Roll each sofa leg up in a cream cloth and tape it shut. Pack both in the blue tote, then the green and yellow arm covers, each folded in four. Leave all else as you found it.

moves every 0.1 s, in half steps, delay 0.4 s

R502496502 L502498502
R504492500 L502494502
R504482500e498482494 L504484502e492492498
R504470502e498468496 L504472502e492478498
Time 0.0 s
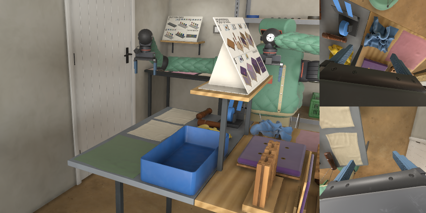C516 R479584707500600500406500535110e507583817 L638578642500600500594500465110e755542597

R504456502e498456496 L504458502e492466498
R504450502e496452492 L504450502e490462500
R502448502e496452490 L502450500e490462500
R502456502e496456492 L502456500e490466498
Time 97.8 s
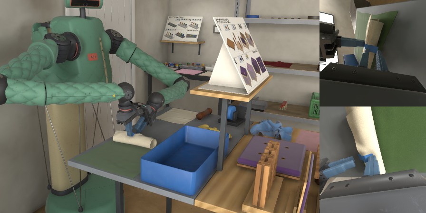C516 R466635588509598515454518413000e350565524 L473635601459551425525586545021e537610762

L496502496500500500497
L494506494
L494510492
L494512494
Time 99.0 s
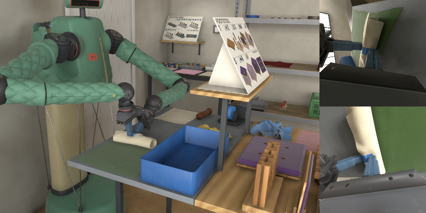C516 R466635588509598515454518413000e350565524 L471639597460554426526584548000e536612755

hold
hold
hold
L502494508498500500500
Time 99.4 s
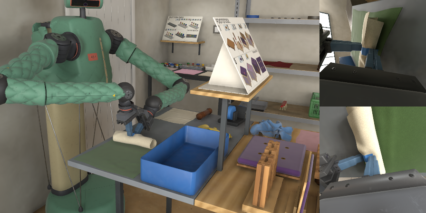C516 R467635588509598515454517413000e350565524 L471640596460554426526584548000e535612755

L508486520
L516476530496500502500
R498502504 L520466534
R496488502502500500500 L520460530496500502500
R496472498 L520456526496500502500
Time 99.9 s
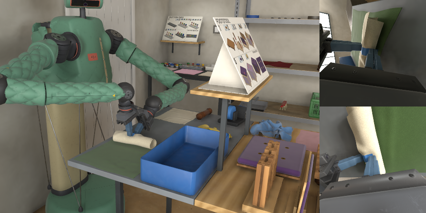C516 R467635588509598515454518413000e350565524 L471639596460554426526584548000e536612756

R494454492504500498500 L512460522496500502500
R492446486506500496500 L510466518
R490446482506500496500 L504480510
R490450478506500498500
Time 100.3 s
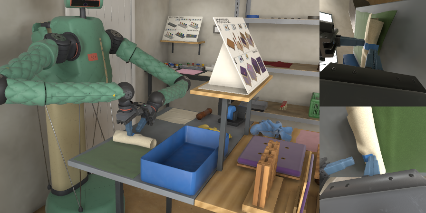C516 R466634588509598516454518413000e349564524 L475633602459552425525586546000e538609763

R490458476506500498500 L500498502
R490468480504500498500
R494480490
hold
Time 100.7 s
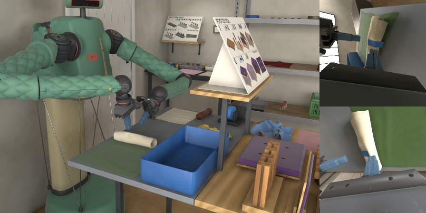C516 R465624585511597520455523414000e343560524 L477627606459550424524587544000e540605767

hold
R500496502
hold
hold
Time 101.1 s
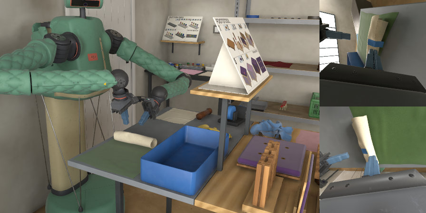C516 R463617580512597523455526415000e338557525 L478627606459550424524587544000e540605767

L508486512504494502500
L518476522508488502500
L526470530512486502500
L528472534514484504500
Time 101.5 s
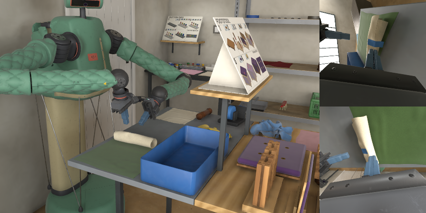C516 R463617580512597523455526415000e338557525 L478627606459550424524587544000e540605767

L534470536514482504500
L538472538516480504507
L541472543516480504500e514464526
L547474549518478504512e514462532
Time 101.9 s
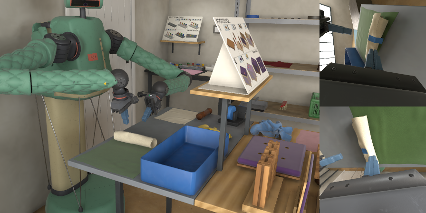C516 R463617580512597523455526415000e338557525 L482622610464555424518584552000e541603771

L551474551520476504500
L553476553520476504508
L555478555520476504500
L559480559522474506508
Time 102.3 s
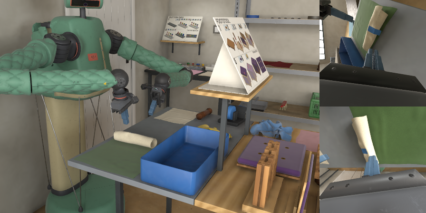C516 R463617580512597523455526415000e338557525 L491617619474563427506577563012e543598777

L559482559522472506500
L561484561522472506508
L565486563524472506500
L563490563524472506507e506458530
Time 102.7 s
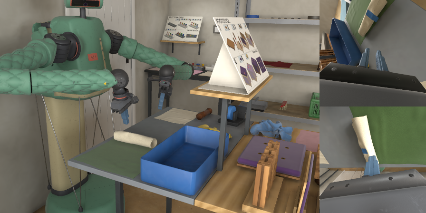C516 R463617580512597523455526415000e338557525 L503612630484573433491567574028e545590786

L565492565524472506500
L565492565524472504508
L565496565524472504500
L567498567524472506508
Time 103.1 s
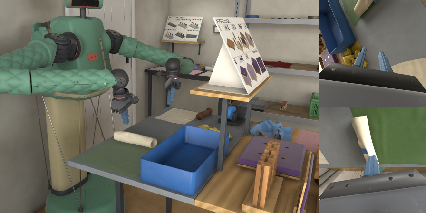C516 R463617580512597523455526415000e338557525 L517610643493583444471552580043e546582795

L563500565524472506500
L565502565524472506507
L559506561522474504500
L559508561522474504500
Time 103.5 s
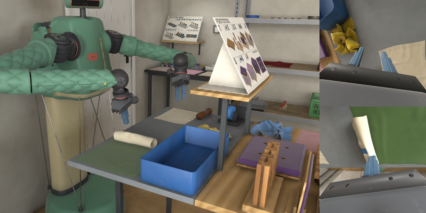C516 R463617580512597523455526415000e338557525 L531609657500591458452536580059e546574803

L557510559522474504500
L553512555520474506500e502482502
L553514555520476504500e502484502
L549518551520478504500
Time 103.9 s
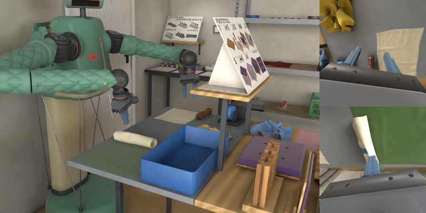C516 R463617580512597523455526415000e338557525 L543610669502596473437523574066e545569809

L541522545518480504500
L537526540514482502500
L532530534510488502500
L526534528
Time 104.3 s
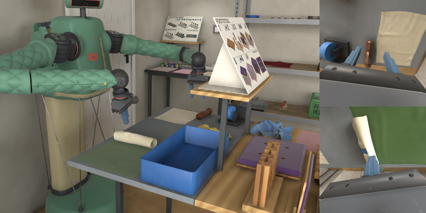C516 R463617580512597523455526415000e338557525 L557614682502600491422507562066e544566813

L518536520
L510534514
L504520508
hold
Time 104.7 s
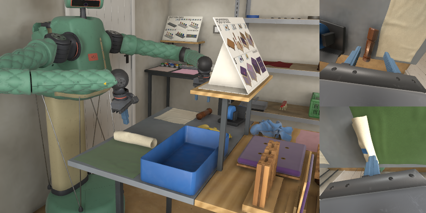C516 R463617580512597523455526415000e338557525 L565620690499600500415499553066e544566814

hold
hold
L500508502
L502520502
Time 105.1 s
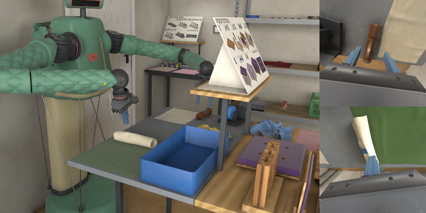C516 R463617580512597523455526415000e338557525 L567626692500600500415499553066e542568816

L502534502
L500544502498502500500
L500550500
L502546502
L500536502
L500524502
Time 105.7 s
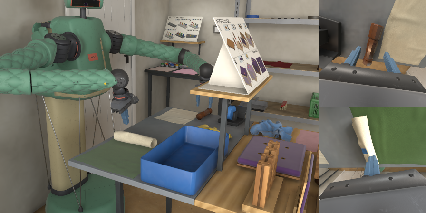C516 R463617580512597523455526415000e338557525 L567631692500600500415499553066e542570816

L500512502
hold
hold
L500496502500500500493
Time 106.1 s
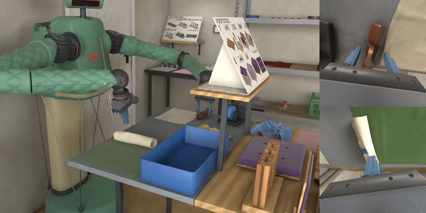C516 R463617580512597523455526415000e338557525 L567641692499600500416500554066e541574815

hold
hold
L498498502500500500493
hold
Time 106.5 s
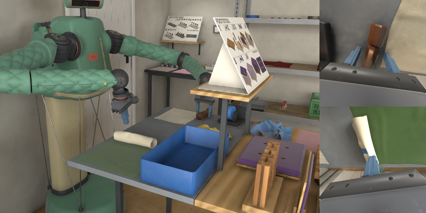C516 R463617580512597523455526415000e338557525 L568643692500600500416500554066e541575815

L498498502500500498493
hold
L500498502500500500493
hold
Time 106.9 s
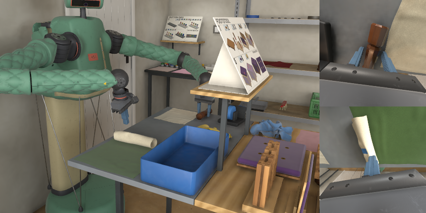C516 R463617580512597523455526415000e338557525 L568643692500600500416500554052e541575815

L500498502500500500493
hold
L498498502500500500493
L498498502500500500504
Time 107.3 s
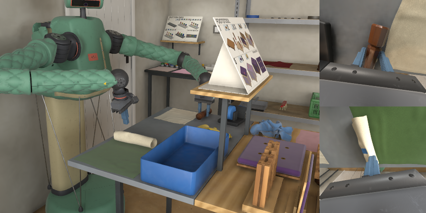C516 R463617580512597523455526415000e338557525 L568643692500600500416500554040e541575815

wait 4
R500494514 L498490502
R502492524498500500510 L496482504
R504490530498500500507e532506496 L494476504
R504488534498500502508e534504494 L492474504
R506488536496500502500 L490474504500496500500
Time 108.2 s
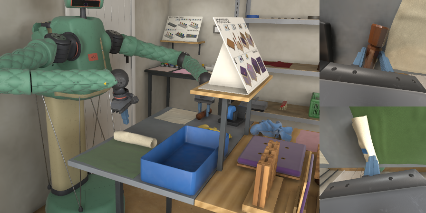C516 R463617580512597523455526415000e338557525 L568643692500600500416500554040e541575815

R506488538496500502503 L488476506500490500500
R505488542 L486478506500482500500
R507488544498500502500 L484476506500474500500
R509488546496502502500 L480478506500470500500
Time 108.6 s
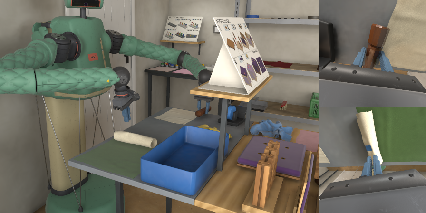C516 R464615587511597521454524414006e342557524 L566638692500600500415500553040e541574816

R509488548496502502503 L478480506500468500500
R509490550496500502500 L476482506498466500500
R511492550496500502503 L474482508498466500500e500496502
R513492552496500502500e570510501 L474484508500466500500
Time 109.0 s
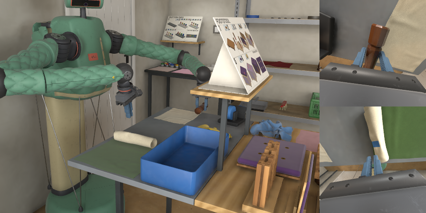C516 R466613595510598519454521414008e349559523 L563634693500600500408500540040e541572817

R513490554496500502500 L472486506500466500500
R513492554496500502500 L472488508500466502500
R515494554496500502503 L470490508500466502500
R515494554496500502500 L470490508500464500500
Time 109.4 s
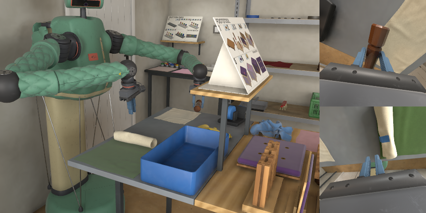C516 R469612606509598516453518414014e360562523 L558630694500600500401500515040e540572819

R515494552496502502500 L470494508500466500500
R515496554496502502500 L470496508500466500500
R515496554496500502504 L468496506500466500500
R515498554496500502500 L468498506500464500500
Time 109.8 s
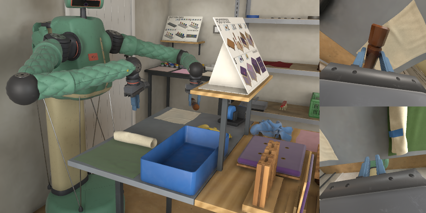C516 R472611617507599513453514413017e375564524 L552629695500600500401500489040e539572821

R515498554496500502500e578508521 L468502506500464500500
R517498554496500502500 L470504506500464500500
R517498550496500502504 L470506506500466500500
R515500548496500502500 L472508506500466500500
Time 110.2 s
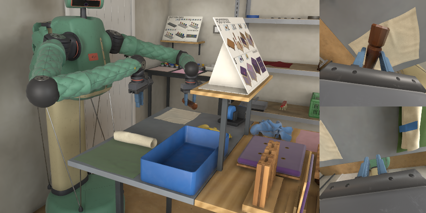C516 R476610629505599509452511413021e391567527 L546628696500600499407500463040e538573822

R515498546 L474508506500468500500
R515498546498500502500 L474510504500468500500
R515500546496500502504 L476514504502468500500e500510494
R515500544 L480516504502468500500
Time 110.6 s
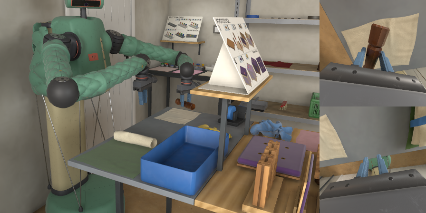C516 R480611640504600506452507413025e408569532 L540630698500600499420500440040e537575824

R513500540498502502500 L484516502500470500500
R512500538498502502500 L484518502500478500500
R512500534496500500503 L486518502500488500500
R512500532496500500500 L488518500500494500500
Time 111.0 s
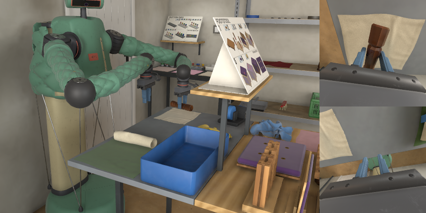C516 R484611651502600504451504413029e422570538 L535633699500600500437500422040e536578825

R510500530e538500526 L492518500
R510500526498500502500e532498518 L494518500
R508500522 L496516500
R502498514
